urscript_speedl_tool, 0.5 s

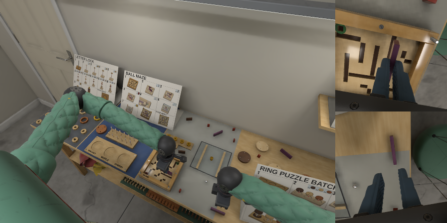R 193 858 277, 0 100 -1, -33 -1 -95, 23. L -40 915 447, -4 100 -6, -46 -7 -89, 7. Base. Camera 989, -3 73 69, 100 4 0

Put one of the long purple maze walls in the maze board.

speedl(in_tool([0.003, 0.015, 0.066, -0.01, 0.00, 0.13]), a=5) # right
rq_move(202) # right
speedl(in_tool([-0.001, 0.001, 0.012, 0.00, 0.00, 0.00]), a=5) # left
rq_move(255) # left
set_base([0.000, 0.000, 0.000])
